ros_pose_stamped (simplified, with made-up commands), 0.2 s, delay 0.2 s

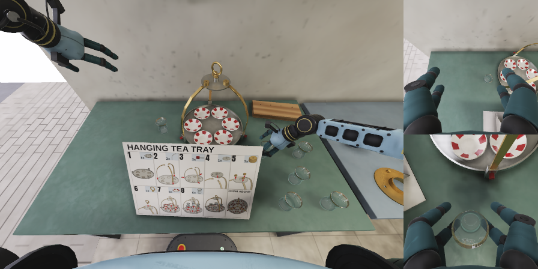R 501 -275 66, 20 37 -91, 87 -49 0, 68, tips 19 -42 131, 19 42 131, -19 26 133, -19 -27 133. L 580 328 410, 64 -1 -77, -1 -100 1, 108, tips 18 62 131, 19 -62 131, -19 -59 131, -19 59 131. Base. Head 0 52. Camera 128 0 635, 61 0 -79, 0 -100 0
right_pose: {position: {x: 0.5009, y: -0.2748, z: 0.0662}, orientation: {x: -0.843, y: -0.492, z: -0.186, w: 0.111}}
right_gripper: {position: 0.0676}
right_thumb: {thumb_x: 0.0187, thumb_y: -0.0417, thumb_z: 0.1311}
right_index: {index_x: 0.0186, index_y: 0.0421, index_z: 0.1307}
right_middle: {middle_x: -0.0186, middle_y: 0.0260, middle_z: 0.1326}
right_ring: {ring_x: -0.0186, ring_y: -0.0271, ring_z: 0.1326}
left_pose: {position: {x: 0.5800, y: 0.3279, z: 0.4097}, orientation: {x: 0.940, y: -0.001, z: 0.341, w: 0.005}}
left_gripper: {position: 0.1078}
left_thumb: {thumb_x: 0.0182, thumb_y: 0.0622, thumb_z: 0.1309}
left_index: {index_x: 0.0186, index_y: -0.0618, index_z: 0.1310}
left_middle: {middle_x: -0.0186, middle_y: -0.0589, middle_z: 0.1315}
left_ring: {ring_x: -0.0186, ring_y: 0.0589, ring_z: 0.1311}
base: {forward: 0.0000, left: 0.0000, turn_left: 0.000}
head: {pan: -0.001, tilt: 0.909}

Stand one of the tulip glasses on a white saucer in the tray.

right_pose: {position: {x: 0.5008, y: -0.2750, z: 0.0777}, orientation: {x: -0.843, y: -0.494, z: -0.187, w: 0.106}}
right_gripper: {position: 0.0678}
right_thumb: {thumb_x: 0.0187, thumb_y: -0.0418, thumb_z: 0.1311}
right_index: {index_x: 0.0186, index_y: 0.0422, index_z: 0.1307}
right_middle: {middle_x: -0.0186, middle_y: 0.0154, middle_z: 0.1303}
right_ring: {ring_x: -0.0186, ring_y: -0.0161, ring_z: 0.1303}
left_gripper: {position: 0.1080}
left_index: {index_x: 0.0186, index_y: -0.0619, index_z: 0.1313}
left_middle: {middle_x: -0.0186, middle_y: -0.0592, middle_z: 0.1319}
left_ring: {ring_x: -0.0186, ring_y: 0.0589, ring_z: 0.1310}
base: {forward: 0.0000, left: -0.0002, turn_left: 0.000}
